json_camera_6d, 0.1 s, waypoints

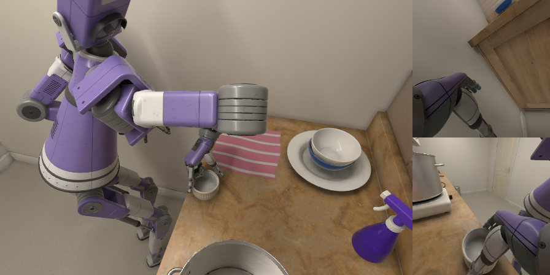R -3 140 758, 27 91 31, -87 36 -32, 69, tips 15 -11 123, 15 104 124, 6 43 75, -10 40 67. L -238 -6 1166, 24 63 74, -92 38 -3, 96, tips 15 12 123, 21 -106 124, 4 -106 125, -13 -107 122. Camera 1591, -3 -70 -72
{"right": {"position": [-0.003, 0.140, 0.758], "rotation": [0.407, 0.182, -0.895, -0.874, 0.364, -0.323], "gripper": 0.069, "thumb": [0.015, -0.011, 0.123], "index": [0.015, 0.104, 0.124], "middle": [0.006, 0.043, 0.075], "ring": [-0.010, 0.040, 0.067]}, "left": {"position": [-0.238, -0.006, 1.166], "rotation": [0.297, 0.679, -0.671, -0.925, 0.379, -0.026], "gripper": 0.096, "thumb": [0.015, 0.012, 0.123], "index": [0.021, -0.106, 0.124], "middle": [0.004, -0.106, 0.125], "ring": [-0.013, -0.107, 0.122]}}

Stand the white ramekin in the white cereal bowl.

{"right": {"position": [-0.003, 0.139, 0.757], "rotation": [0.416, 0.179, -0.891, -0.871, 0.359, -0.335], "gripper": 0.051, "thumb": [0.015, 0.000, 0.125], "index": [0.015, 0.102, 0.125], "middle": [0.006, 0.044, 0.075], "ring": [-0.010, 0.040, 0.067]}, "left": {"position": [-0.238, -0.006, 1.165], "rotation": [0.299, 0.677, -0.672, -0.925, 0.379, -0.029], "gripper": 0.096, "thumb": [0.015, 0.012, 0.123], "index": [0.021, -0.106, 0.124], "middle": [0.004, -0.106, 0.125], "ring": [-0.013, -0.107, 0.122]}}
